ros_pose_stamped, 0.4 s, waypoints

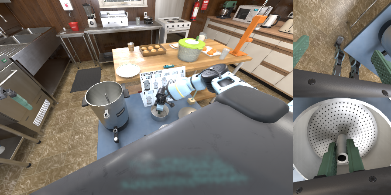R 451 -338 47, 1 -1 -100, -76 65 -1, 18. L 485 332 411, -1 0 -100, 31 -95 0, 110. Base. Head -27 47. Camera 86 -36 718, 60 -30 -74, -45 -89 0
right_pose: {position: {x: 0.4509, y: -0.3378, z: 0.0466}, orientation: {x: -0.418, y: 0.908, z: -0.007, w: 0.001}}
right_gripper: {position: 0.0177}
left_pose: {position: {x: 0.4854, y: 0.3315, z: 0.4109}, orientation: {x: 0.988, y: 0.155, z: -0.007, w: 0.001}}
left_gripper: {position: 0.1100}
base: {forward: 0.0000, left: 0.0000, turn_left: 0.000}
head: {pan: -0.467, tilt: 0.828}

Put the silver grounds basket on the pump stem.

right_pose: {position: {x: 0.4509, y: -0.3379, z: 0.0545}, orientation: {x: -0.418, y: 0.908, z: -0.007, w: 0.002}}
right_gripper: {position: 0.0015}
left_pose: {position: {x: 0.4854, y: 0.3314, z: 0.4108}, orientation: {x: 0.988, y: 0.155, z: -0.007, w: 0.001}}
base: {forward: 0.0000, left: -0.0001, turn_left: 0.000}
